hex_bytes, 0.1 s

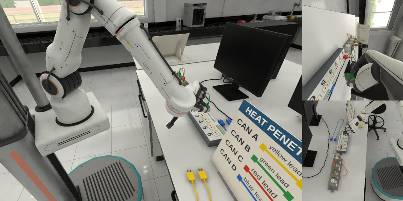R 238 451 606, 78 59 22, -22 -7 97, 8, tips 24 46 176, 22 87 177, 9 64 89, -14 61 79, -31 60 72. Camera 590, -2 56 83, 100 4 0

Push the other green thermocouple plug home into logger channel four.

84C7E58628007E17EBFFF800800800800800800800800800800800800800800800
